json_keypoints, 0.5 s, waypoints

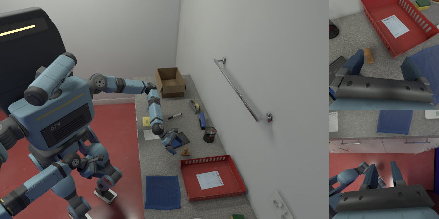R 454 -64 242, 35 50 -79, 82 -57 0, 34. L 635 393 128, 82 18 -55, 17 -98 -7, 94. Camera 1023 -359 1179, -42 62 -66, 81 59 4
{"right": {"points": [412.0, -124.5, 336.4, 432.1, -48.6, 241.7, 476.3, -79.5, 241.7]}, "left": {"points": [536.6, 372.3, 193.8, 644.0, 337.6, 123.8, 625.0, 449.4, 131.5]}}

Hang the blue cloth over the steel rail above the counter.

{"right": {"points": [412.2, -124.7, 336.3, 432.2, -48.7, 241.7, 476.4, -79.6, 241.6]}, "left": {"points": [539.1, 208.3, 183.8, 610.1, 148.4, 89.0, 618.5, 261.8, 91.8]}}
